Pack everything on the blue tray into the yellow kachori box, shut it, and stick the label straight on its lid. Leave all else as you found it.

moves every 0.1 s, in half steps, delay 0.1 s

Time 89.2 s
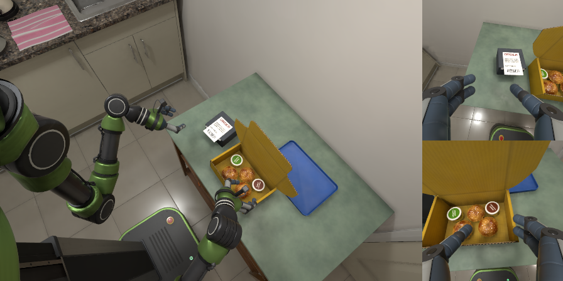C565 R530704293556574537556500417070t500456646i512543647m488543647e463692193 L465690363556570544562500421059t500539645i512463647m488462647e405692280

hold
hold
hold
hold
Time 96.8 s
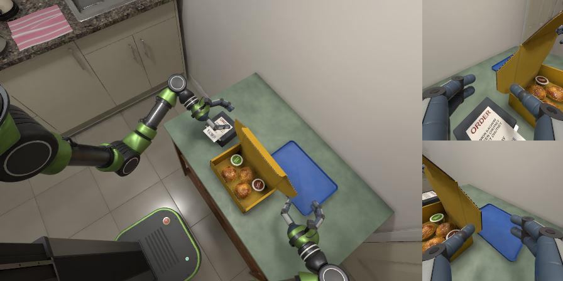C565 R580695282526538589596484478061t500461646i512538647m488538647e499686210 L520694369593535490484516403059t500539645i512462647m488462647e421688320

hold
hold
L498498499
Rt500503500i500497500m500497500 Lt500498500i500502500m500503500
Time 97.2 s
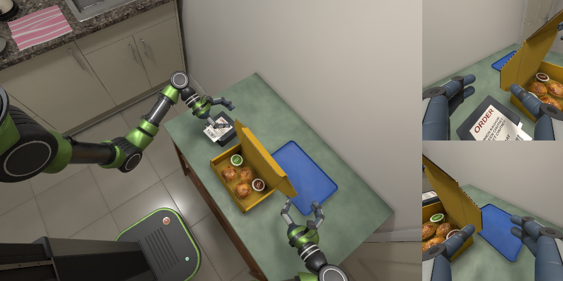C565 R580695282526538589596484478061t500461646i512538647m488538647e499686210 L520695370592537489482516403059t500539645i512462647m488462647e423687323

R491500511t500505500i500495500m500495500 L508500491t500495500i500505500m500505500
R484498523t500505500i500495500m500495500 L518500478m500505500
R477498535t500505500i500494500m500495500 L526498467t500495500i500505500m500505500
R474498538t500505500i500494500m500495500 L530498463t500495500i500505500m500505500
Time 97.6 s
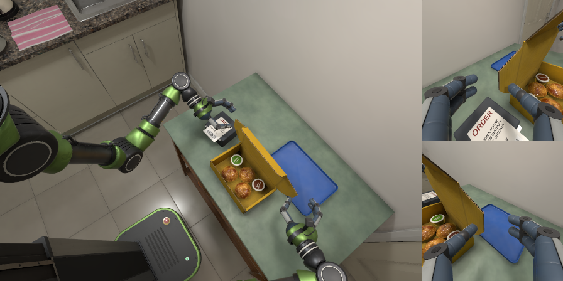C565 R579695284526538589596484478052t500465646i512534647m488534647e499686211 L522695368592538489482516403051t500535645i512466647m488466647e423687323

R473500540t500505500i500494500m500494500 L531498461t500495500i500505500m500505500
R474500538t500506500i500494500m500494500 L532498464t500495500i500505500m500505500
R479498529t500506500i500494500m500494500 L523498472t500495500i500505500m500505500
R485498516t500506500i500494500m500494500 L509498482t500496500i500505500m500506500
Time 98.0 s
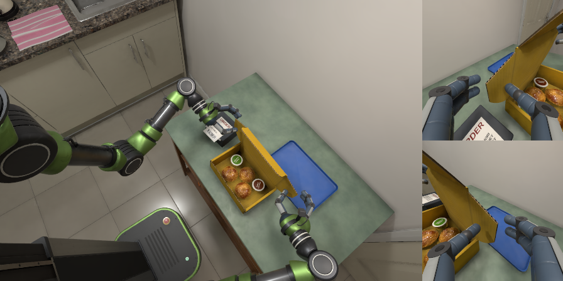C565 R575695291526538589596484478039t500471646i512527647m488528647e496687212 L528695362592538489482516403040t500529645i512472647m488471647e424687320

R489498504t500506500i500494500m500494500 Lt500496500i500505500m500506500
R491498498t500506500i500494500m500494500 L494498495t500496500i500505500m500506500
R494498495500502500500t500506500i500494500m500494500 L494498495500498500500t500496500i500505500m500506500
R494498495t500506500i500494500m500494500 L493500497t500496500i500505500m500506500
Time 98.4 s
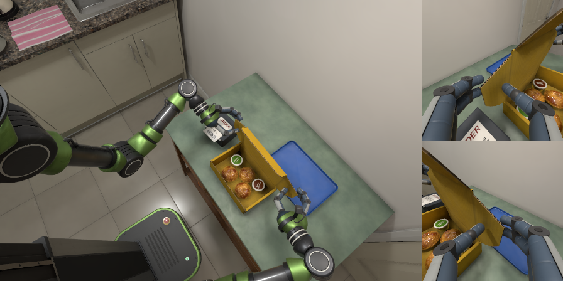C565 R573695292526538589596484478025t500479646i512520647m488521647e495688213 L528695361592538489482516403029t500524645i512478647m488478647e424688319

Rt500506500i500494500m500494500 L494500495t500496500i500505500m500506500
R495498496t500506500i500494500m500494500 Lt500496500i500505500m500506500
R494498498t500506500i500494500m500493500 L495498496t500496500i500505500m500506499
R493500497t500506499i500494499m500493499 L495498496t500496500i500505500m500506499
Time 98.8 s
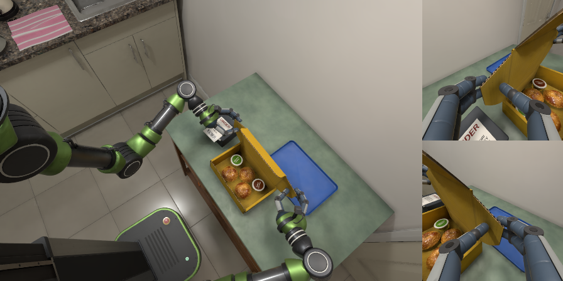C565 R573695291527538588596484477012t500486646i512514647m488515647e494688212 L528695360592538490483516403018t500519645i512483647m488484647e424688319

R493500497500502500500t500501499i500494499m500499499 L494498495500498500500t500496501i500505500m500501500
R493498497i500494500 L494498495t500496500i500505500
R490498497502508501500i500495500 L492498491498492499500t500495500i500505500
R485498496503514503500t500505499i500499499m500494498 L490498487496486499500t500494500i500505500
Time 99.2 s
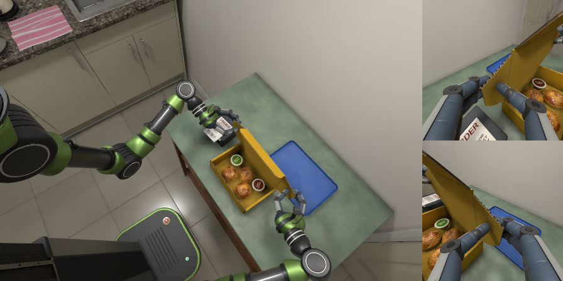C565 R572695291528538588596484477007t500487645i512508647m488514647e493688212 L527695360592538491484516403010t500515646i512489647m488486647e423688318

R478498495503522505500t500510497i500496497m500490497 L487498482493478499500i500505500
R475498496505526507500t500513495i500493496m500487496 L486498479493474499500t500499500i500501500m500503499
R473498496504530508500i500492496 L486498476493470499500t500496497i500505497m500508497
R471498497504532508500t500511495i500491496m500487495 L486500473491468498500t500491495i500509495m500512495
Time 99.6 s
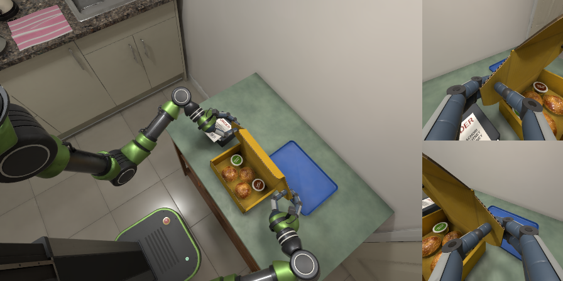C565 R569695290537537585593487465003t500490645i512507646m488512647e486690210 L525695357593537501496513401006t500511646i512491647m488485647e419690312

R472498500505534507500 L489500473491468498500t500489494i500510495m500513495
R472500503507534508500 L489500473491468498500t500490496
R471500505508534506500 L491500472493468497500
R472500506508532506500 L493500474493466497500t500493497i500509496
